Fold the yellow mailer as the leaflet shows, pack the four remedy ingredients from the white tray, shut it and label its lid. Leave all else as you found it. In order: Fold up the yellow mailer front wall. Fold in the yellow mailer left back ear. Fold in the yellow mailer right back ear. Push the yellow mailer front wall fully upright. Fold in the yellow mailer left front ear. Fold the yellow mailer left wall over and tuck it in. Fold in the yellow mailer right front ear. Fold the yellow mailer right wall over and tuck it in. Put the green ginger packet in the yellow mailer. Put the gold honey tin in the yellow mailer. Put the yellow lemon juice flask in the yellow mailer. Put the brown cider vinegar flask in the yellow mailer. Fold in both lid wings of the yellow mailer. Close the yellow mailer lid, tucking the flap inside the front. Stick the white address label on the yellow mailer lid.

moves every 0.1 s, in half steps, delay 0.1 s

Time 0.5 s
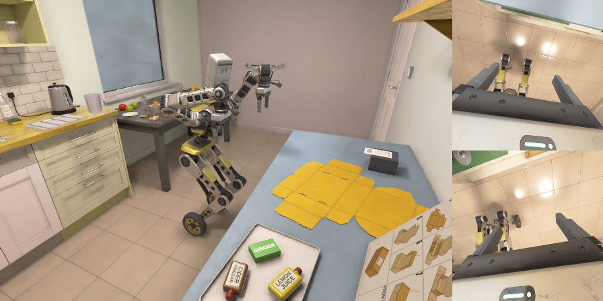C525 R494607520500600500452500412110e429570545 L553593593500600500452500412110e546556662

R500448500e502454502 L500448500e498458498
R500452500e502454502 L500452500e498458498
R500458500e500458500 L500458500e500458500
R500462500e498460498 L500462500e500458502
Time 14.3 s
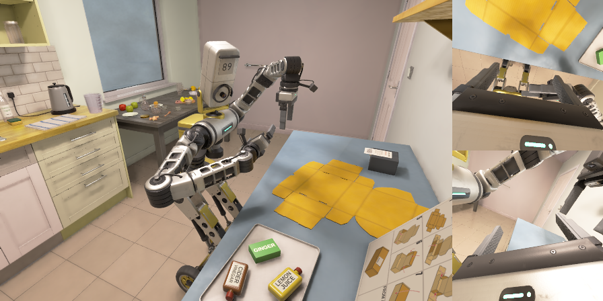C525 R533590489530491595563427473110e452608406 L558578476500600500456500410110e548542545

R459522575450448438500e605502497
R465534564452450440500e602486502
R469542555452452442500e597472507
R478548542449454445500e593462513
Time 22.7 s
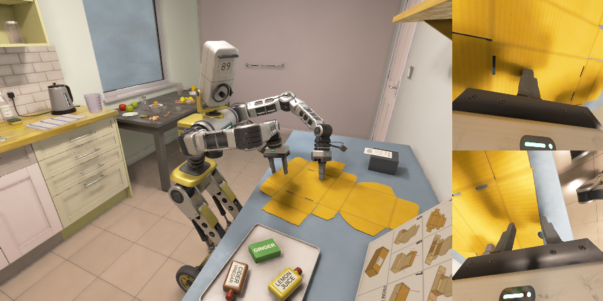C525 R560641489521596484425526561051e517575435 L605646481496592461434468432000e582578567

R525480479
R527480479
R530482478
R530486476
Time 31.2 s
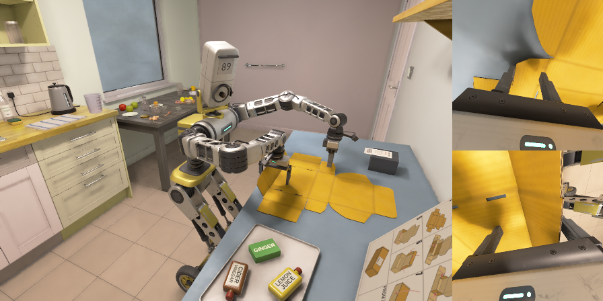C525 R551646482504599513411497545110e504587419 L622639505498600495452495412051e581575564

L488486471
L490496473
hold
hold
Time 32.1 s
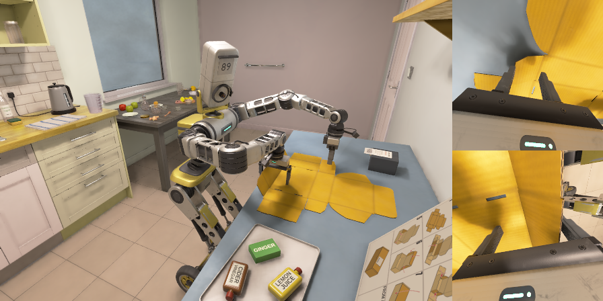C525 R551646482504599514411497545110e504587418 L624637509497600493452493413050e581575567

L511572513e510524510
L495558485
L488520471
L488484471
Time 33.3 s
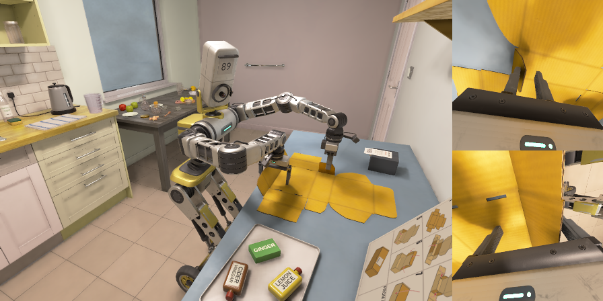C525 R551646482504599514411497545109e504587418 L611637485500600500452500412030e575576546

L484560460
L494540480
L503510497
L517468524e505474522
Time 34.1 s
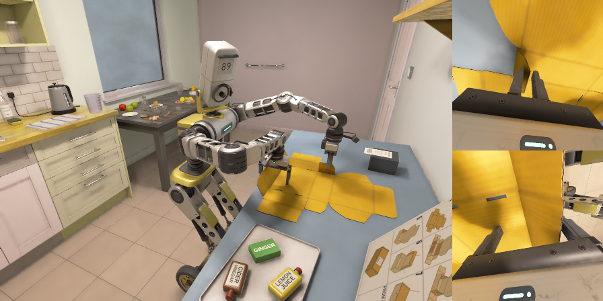C525 R551646482504599514410497545110e504587418 L617633494501600500452501412004e577573554

L510510510
hold
L504512499
hold
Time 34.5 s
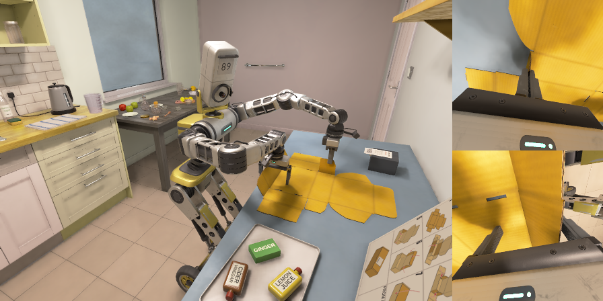C525 R551646482504599514410497544110e504587418 L618633496501600499452500413002e578573556

hold
L493506505496500489509
L479498512489500477500
L467496519484500472500e497450587
L458498523486500472500e494462583
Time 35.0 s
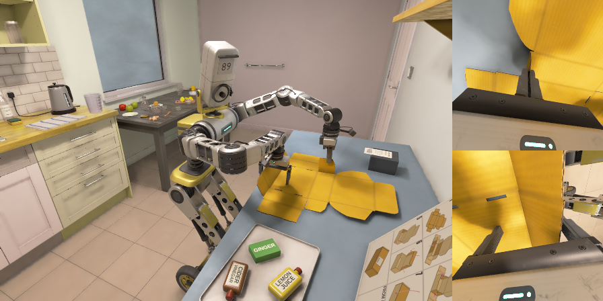C525 R551646482504599515410497544109e504587418 L615632497515599492452500412003e577564568

L449504527488500473509e490468574
L442512532489500475500e491480566
L442524530491500484500e494492552
L446534529
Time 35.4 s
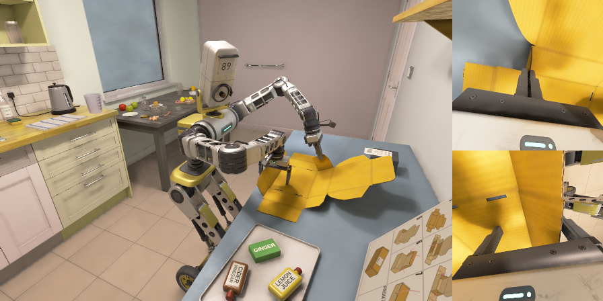C525 R551646482504599515410497544109e504587418 L606630502537590479451500413003e575559583

L451544526
L456552523
L467556517e515530507
L481556510e520536504
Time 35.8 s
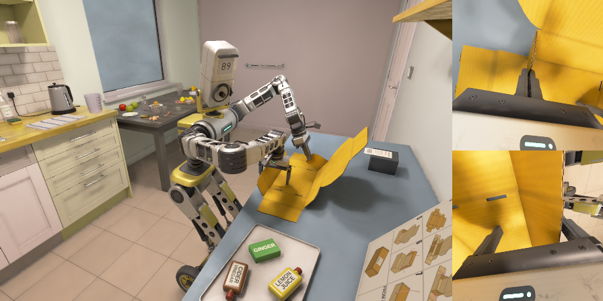C525 R551646482504599514410497544110e504587418 L596636508539589478452500412003e576561586

L490556506
L495556503
L502550500507500514500
L512536494515500526500
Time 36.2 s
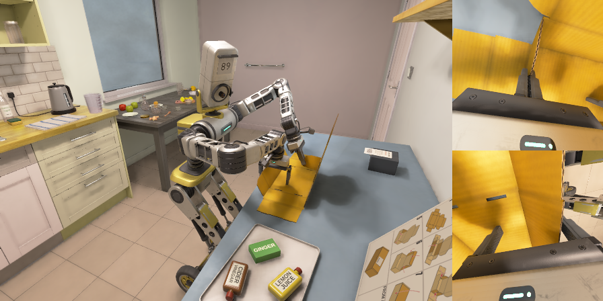C525 R551646482504599514410497544110e504587418 L593643510538590479452500412003e578565586

L516540493519500535500
L518556494519500535500
L515556495515500526500
L513548495507500514500
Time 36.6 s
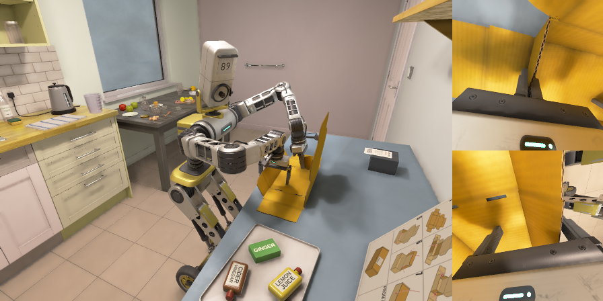C525 R551646482504599514410497544110e504587418 L593647510516598491451500413003e580569581

hold
hold
hold
hold
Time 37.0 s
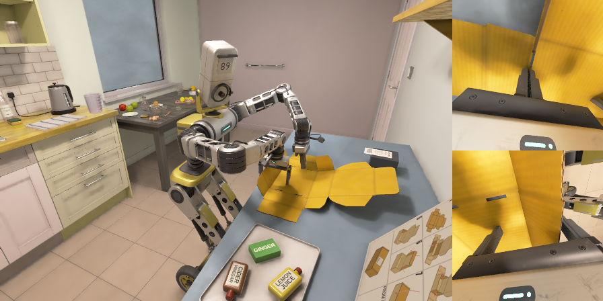C525 R551646482504599514410498544110e504587418 L593647510513599492451500413003e580570581

hold
L509500496500500500539e496490499
L507456497e488472510
L514418493e483464513
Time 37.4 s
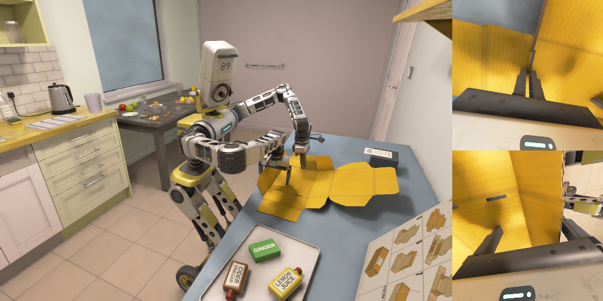C525 R551646482504599515410497544109e504587418 L593645510513599493451500413040e579567581

L523410491
L543426483
L557444474502500502500
L570466464505500507500
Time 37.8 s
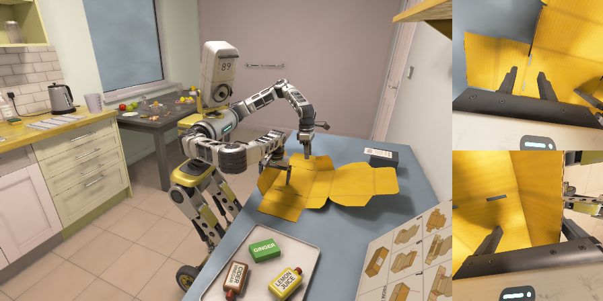C525 R551646482504599514410497544110e504587418 L599627507513599492451500413042e577563580

L574490461505500507500
L558532470503500505500e509528449
L535564479502500502460e509530467
L517554487500500500460
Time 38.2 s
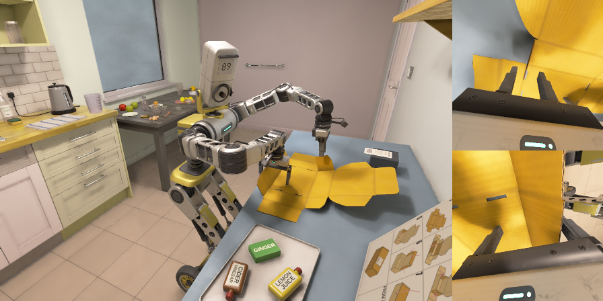C525 R551646482504599514410497544110e504587418 L612630500509600495451500413042e579569569

L505522489500500500460
L501504494500500500489
L502504498
hold
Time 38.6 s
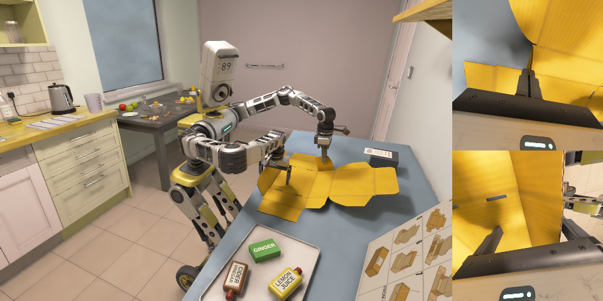C525 R551646482504599515410497544110e504587418 L612632499509599495451500413002e580570568

hold
hold
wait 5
L490504508495498487509
L476502515488498473500
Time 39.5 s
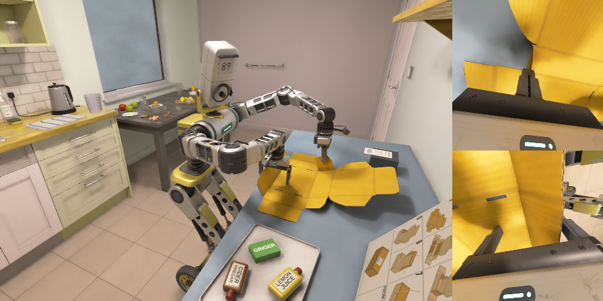C525 R551646482504599515410497544109e504587418 L611632499514599493452500412002e579568570

L464504523484500470500
L457512525487500477500
L451522528492500488509e487478540
L451530528498500498500
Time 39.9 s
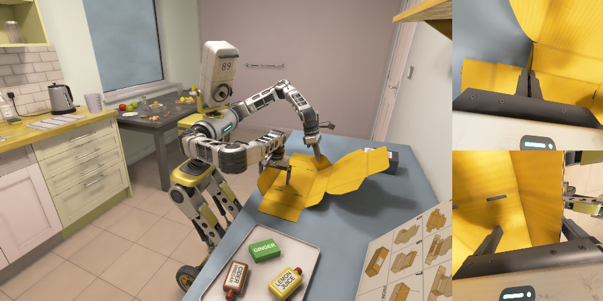C525 R551646482504599515410497544110e504587418 L605632503534592481451499413003e577562583

L460538524503498505500
L467542519508498512500
L477548513512498519500
L488550508515500526500
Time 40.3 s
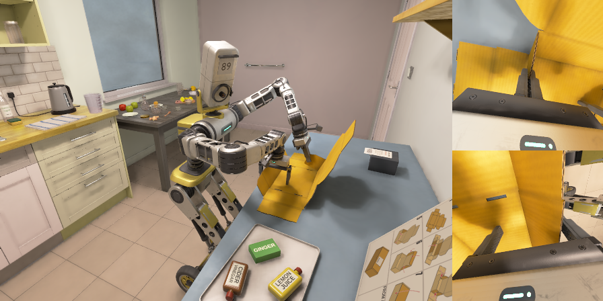C525 R551646482504599515410497544110e504587418 L597638507533593482451500413003e577563585

L497552503516500530500
L502550500514500528500
L504548499510500519500
L506542499
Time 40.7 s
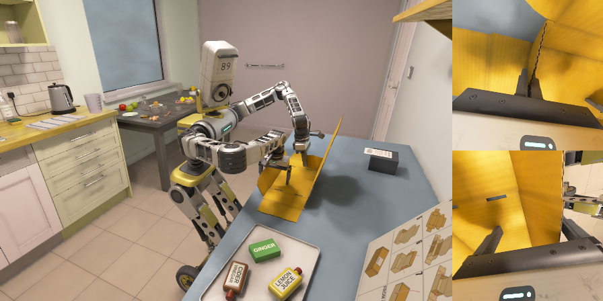C525 R551646482504599514410497544110e504587418 L595644509517598491452500412003e580567581

hold
L509522498
hold
hold
R500490500502504509500 L509518498501500504490
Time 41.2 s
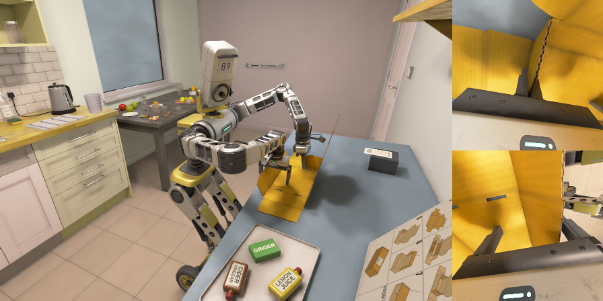C525 R551646482504599514410497544110e504587418 L594647509515598491451500413003e580568581

R498448498499508504500e493466503 L509520498
R497412495499506496500e482448500 L505532497502498502500e503508486
R493404484498502491500 L503542497e506510483
R498428456498500491500 L500544498
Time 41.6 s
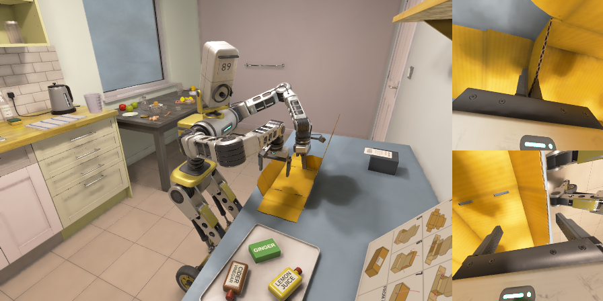C525 R550631481508599512412502548110e500578418 L594647509515598491451500413002e580568580

R504458427497500493490
R510484408499500494500
R512500400500500492500
R506518399502500492500
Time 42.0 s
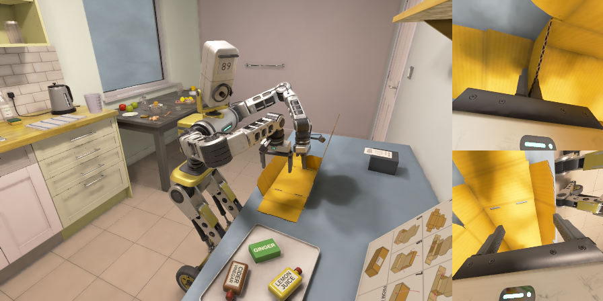C525 R550625463515598511413508548100e488580411 L594647509516598491452500413002e580568580

R497530403502498492500
R488540407500498492500
R485546413500500490500
R504546417503500486500
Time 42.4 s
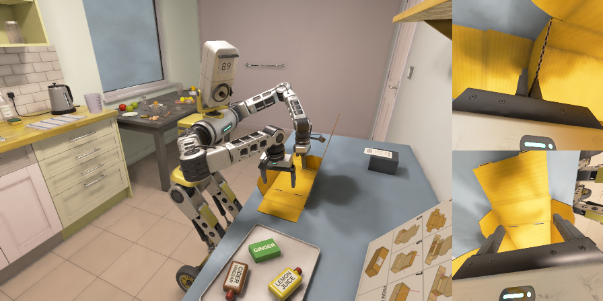C525 R548632444522597512413513547100e472588406 L594647509516598491452500413002e580568580

R532542423506498483500
R563536438507496479500e494514499
R582528463507496479500e526512502
R579516514505498487500e546508504
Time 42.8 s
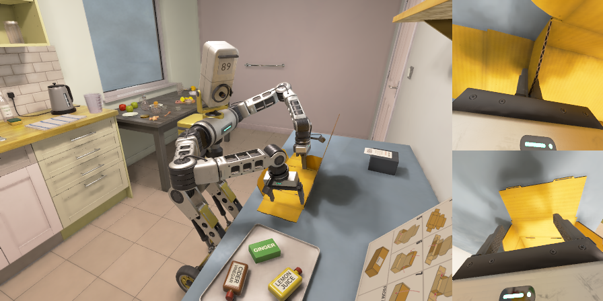C525 R558639431535592517414524546100e469592405 L594647509516598491452500413002e580568580

R556508560e556498508
R501502576495502505500e531484507
R451498571489504514500e507480504
R446498578485506519500
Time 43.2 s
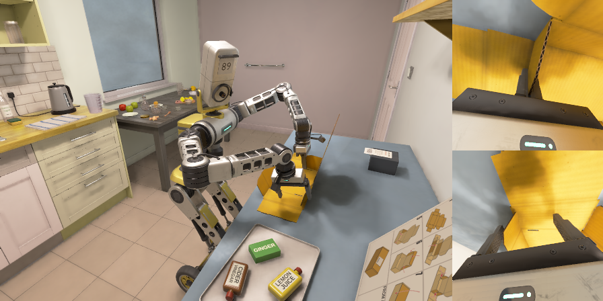C525 R559639444533593514415524546100e476590406 L594647509516598491452500412002e580568580

R474502590483506523500
R511502595481504522500
R542502587480504518500
R571502565482504514500
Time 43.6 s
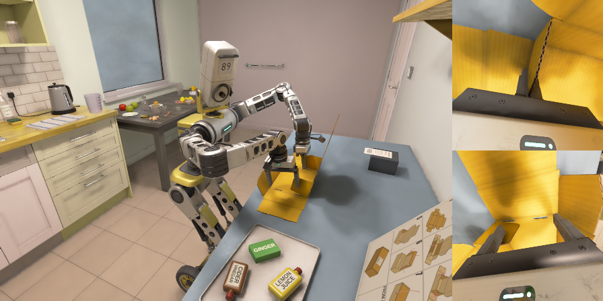C525 R559639463520598499414518547100e496584414 L594647509516598491452500412002e580568580

R584502544486502509500
R561502522493500505500
R523496507498500502500
R496460499e491470502
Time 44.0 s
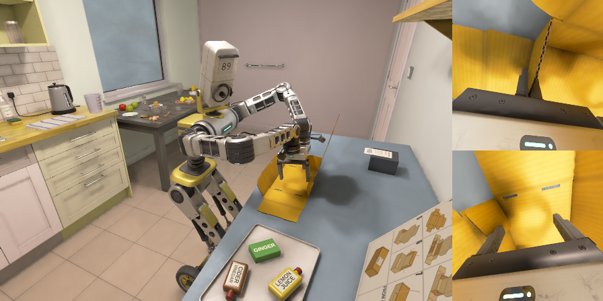C525 R570638470515599492414517547100e510582424 L594647509516598491452500412002e580568580

R481422502500500498510e480456498
R455416510e469456491
R426438518e462464485
R409474523e459476481
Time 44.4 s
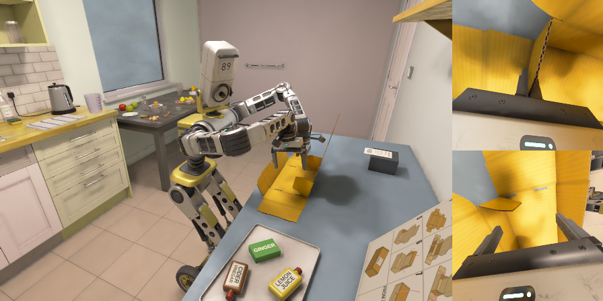C525 R560622472516598492414518547110e504573423 L594647509516598491452500412002e580568580

R407512520
R436554502
R472576479
R514548456
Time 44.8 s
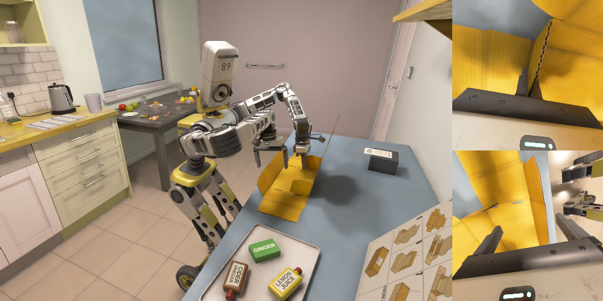C525 R546630473516598492414518547110e498576417 L594647509516598491452500412002e580568580

R544504440
R557486439501500504500
R553490448501500504500
R534502469
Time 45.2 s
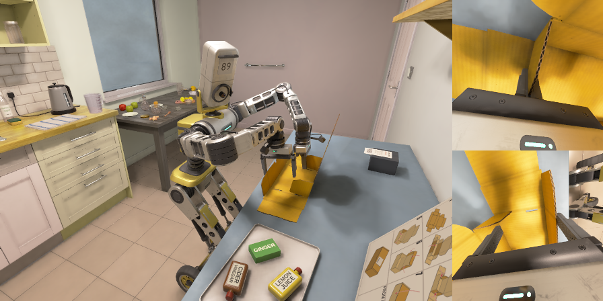C525 R555629462514599493414516548110e496578416 L594647509516598491452500412002e580568580

R514516485
R501542496
R498562502e503520497
R498562502e504516499
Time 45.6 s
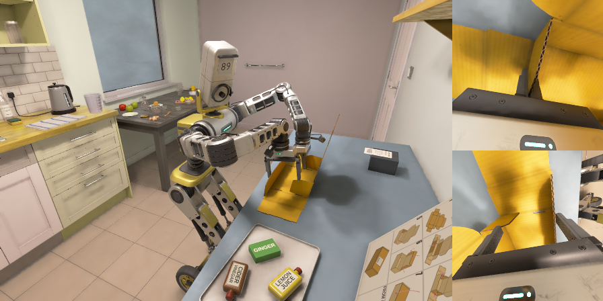C525 R557631461519598491415521548110e495579415 L594647509516598491452500412002e580568580

L501544496
R496554501508498518500
hold
hold
L500520498503500505516
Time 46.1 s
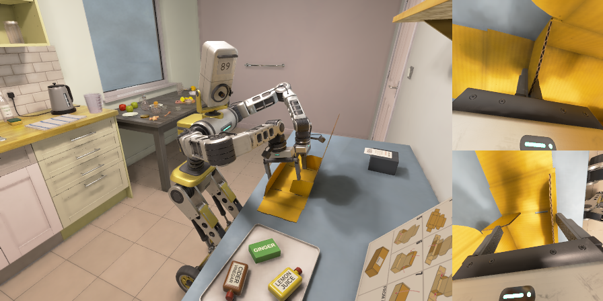C525 R557632461522597488416525548110e495579415 L594647509516598491452500412002e580568580

L500494500
R498550500 L502456498
L505418497e482462514
L500406502501498504500e480456518
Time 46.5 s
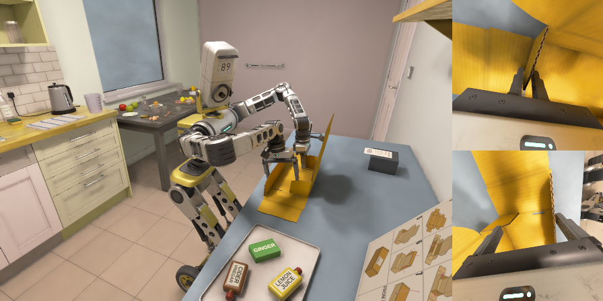C525 R555633461521597489415524548110e495579415 L593637509514599492452500412018e578564582

L493410515503498507500e480464524
L476440542504500509500e482476545
L458476568508500512482e481488565
L447496580507500514500e483498576
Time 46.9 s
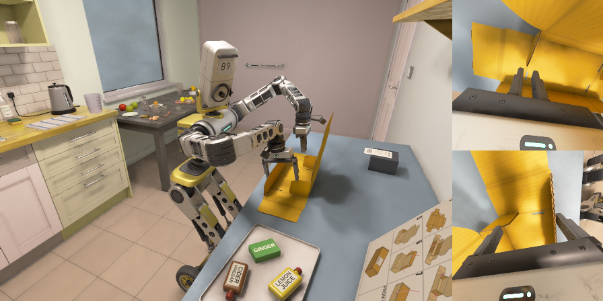C525 R555633461521597489415524547110e495579415 L589623516510599494452500412012e574559591

L445506582507500514500e482506578
L444520578508500512500e482512570
L446540566506500510500
L469570536505500507500
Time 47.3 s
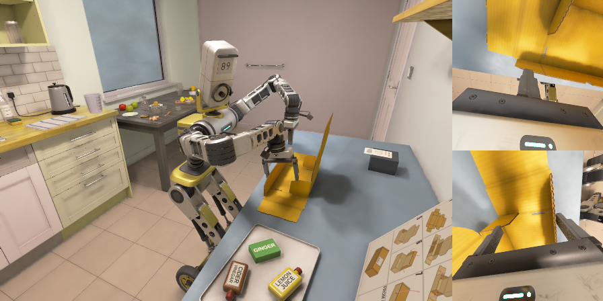C525 R555633461521597489415524547110e495579415 L574626535502600499452500412000e570561607

L501588504
L543566471
L574526443e526504438
L574506418e525494417
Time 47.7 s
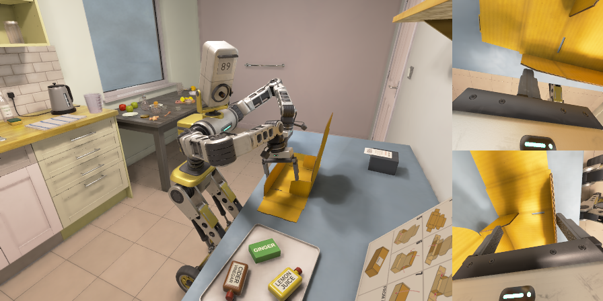C525 R555633461521597489415524548109e495579415 L580638531500600500452500412000e575566600

L551504403e522494404
L507506397e514494403
L467508402e504492411
L435518426e498492428
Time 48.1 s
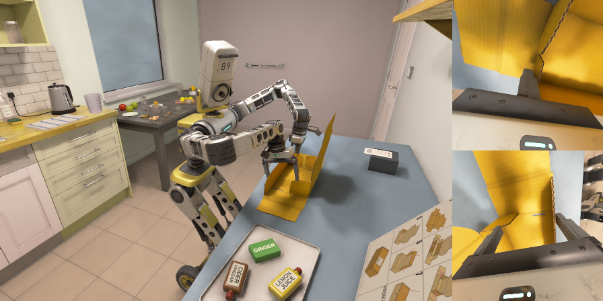C525 R555633461521597489415524548110e495579415 L582638511500600500452500412000e578564580

L421528451e493490447
L448524476e496496470
L492512490
L539502501
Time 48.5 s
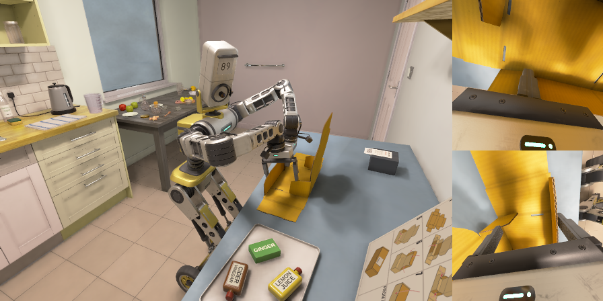C525 R555633461520597489415523547110e495579415 L571641505501600500452500412000e577563573

L580498510
L592498539
L581504569e503510570
L571506586e498508582
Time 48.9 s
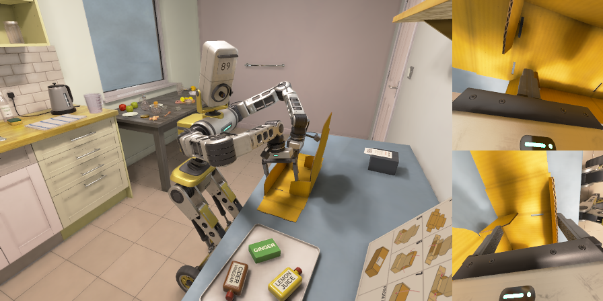C525 R555633461520597489415523547109e495579415 L585640511500600500452500412000e579566582

L567506587500500502540e496514583
L567508585497500503540e494522583
L568512581493500505540e491528576
L568516581493500505517e488530571
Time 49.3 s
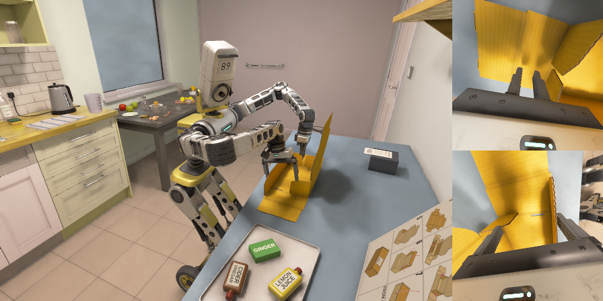C525 R555633461520597489415523547109e495579415 L598641530499600497452497412047e578571600

L565514576493500505500e486526560
L543510547e493518533
Le498506510
hold
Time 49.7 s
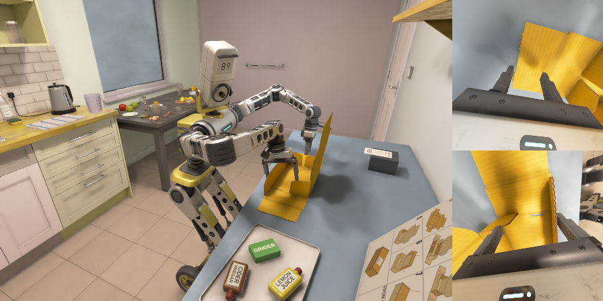C525 R555633461520597489415523547109e495579415 L608642543496600492452492413055e576575608

L505506495
hold
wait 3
L507504495
L508506494
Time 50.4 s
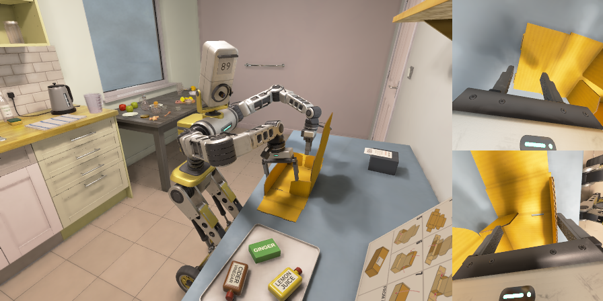C525 R555633461520597489415523547109e495579415 L608642543497600493452492412055e576575608

L508506494
hold
hold
R507544495509498516496 L512528494502504502495
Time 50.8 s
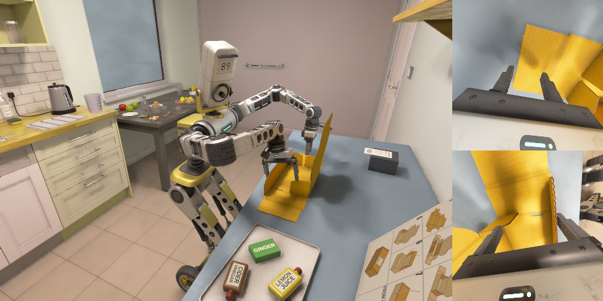C525 R555633461520597489415523547109e495579415 L608642542497600493452492412055e576575608

L518546494502506502500
L513538495
L508516494
R510540494 L503510488500500500500e502508500
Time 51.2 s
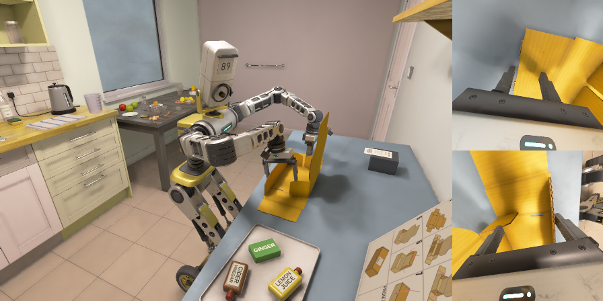C525 R555633462520597489415523547105e495579415 L610647542496600494450492414050e578577606

L498510481e504514499
L497510479
L498508483497500503500
L498500483486502509500
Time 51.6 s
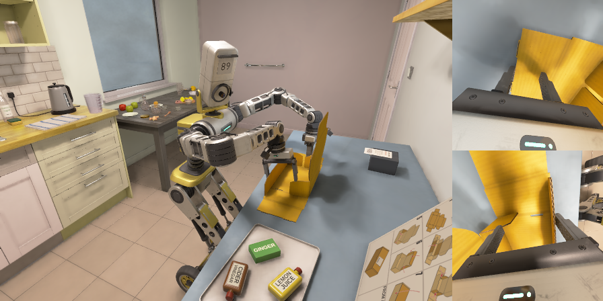C525 R555633462519598489415522547105e495579415 L609647541497600495450494413051e578578605

L498492483477502513500
L498486483474500515500
L498480481479500512500
L496480481486500509500
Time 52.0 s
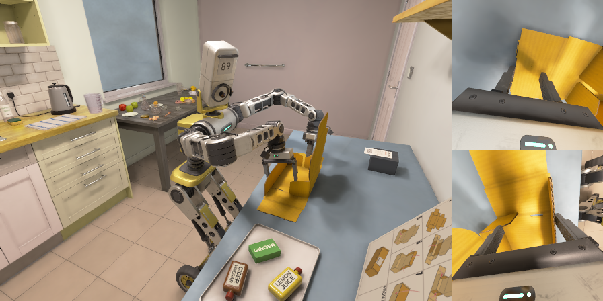C525 R555633462519598489415522547105e495579415 L609645541490598483451480415051e577581610

L495480476
L494480474495502503500
R504538499 L493478476
L492480474
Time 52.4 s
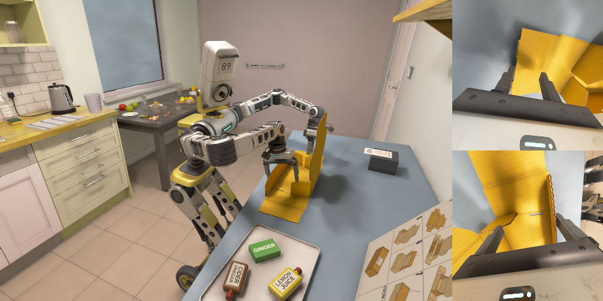C525 R556634461519597489415523547105e495579415 L609640539489597480452477415051e577579610

L490482471
L489486469505502497500
L487492466514502493500e505472468
L490500471510502494500
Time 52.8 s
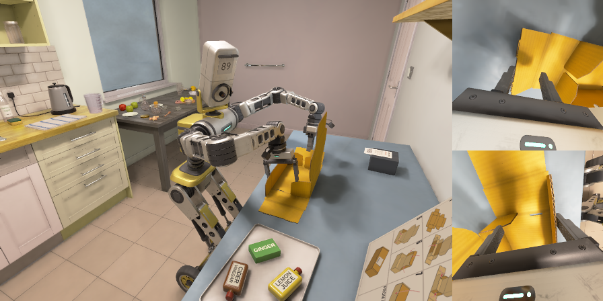C525 R556634461519597489415523547105e495579415 L607635537492599485451483414051e577575606

hold
hold
hold
L515508516509502496463
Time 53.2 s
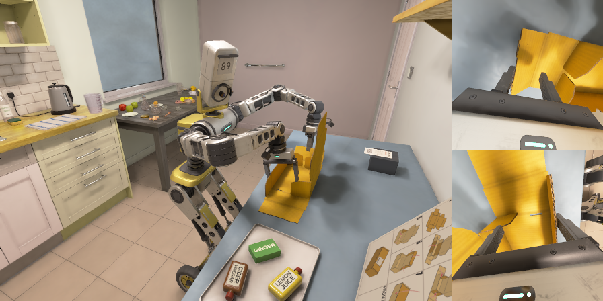C525 R556634461519597489415523547105e495579415 L607634536495599490451488414051e577574604

L534508551521502490500
L550512577516500491500
L553528582e487516540
L534560551e497522524
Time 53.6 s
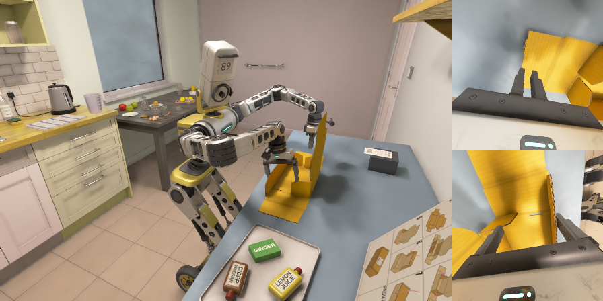C525 R556634461520597489415523547105e495579415 L613636547500600500450500413014e576575609

L512580511
L494558480
L489516469
L489472467
